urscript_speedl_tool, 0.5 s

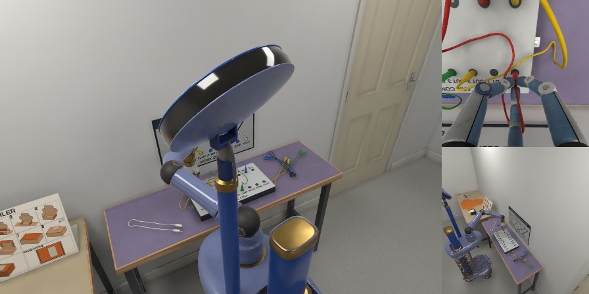R -216 1063 1182, 0 100 1, -100 0 6, 6, tips 0 -10 147, 10 5 147, -10 6 147. Base. Camera 1157, -3 57 82, 100 6 0

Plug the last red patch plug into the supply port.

speedl(in_tool([0.004, -0.002, 0.015, 0.00, 0.00, 0.00]), a=5)
rq_move(255)
set_thumb([0.000, 0.021, -0.011])
set_index([-0.026, -0.015, -0.017])
set_middle([0.026, -0.014, -0.016])
set_base([0.000, 0.000, 0.000])
